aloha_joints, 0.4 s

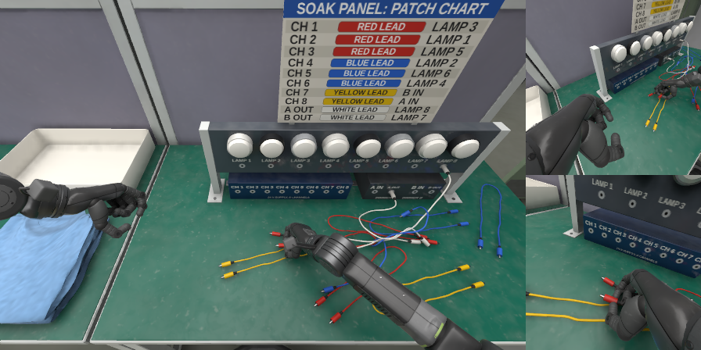R joints 12 29 -45 104 15 -51 58, 404 -64 807, -2 41 -91, 100 2 -1, 0, tips 18 37 105, 18 58 106, 6 44 68, -10 40 61, -21 40 55. L joints -4 70 2 120 92 -60 16, 352 275 1028, -21 -46 -86, -95 32 6, 13, tips 17 -27 106, 18 -66 108, 6 -43 75, -10 -40 66, -22 -39 60. Torso joints 393. Base. Head 0 47. Camera 70 1 1484, 68 0 -73, 0 -100 0
[-0.071, 1.214, 0.038, 2.093, 1.606, -1.044, 0.275, 0.13, 0.017, -0.027, 0.106, 0.018, -0.066, 0.108, 0.006, -0.043, 0.075, -0.010, -0.040, 0.066, -0.022, -0.039, 0.060, 0.209, 0.508, -0.780, 1.817, 0.268, -0.887, 1.005, 0.00, 0.018, 0.037, 0.105, 0.018, 0.058, 0.106, 0.006, 0.044, 0.068, -0.010, 0.040, 0.061, -0.021, 0.040, 0.055, 0.393, 0.000, 0.000, 0.000, 0.001, 0.821]

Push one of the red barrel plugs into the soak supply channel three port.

[-0.071, 1.213, 0.038, 2.092, 1.607, -1.044, 0.275, 0.13, 0.017, -0.027, 0.106, 0.018, -0.066, 0.108, 0.006, -0.043, 0.075, -0.010, -0.040, 0.067, -0.020, -0.039, 0.059, 0.277, 0.384, -0.696, 1.891, 0.254, -1.277, 1.193, 0.00, 0.019, 0.045, 0.102, 0.020, 0.051, 0.103, 0.006, 0.044, 0.064, -0.010, 0.041, 0.056, -0.021, 0.041, 0.052, 0.393, 0.000, 0.000, 0.000, 0.000, 0.820]
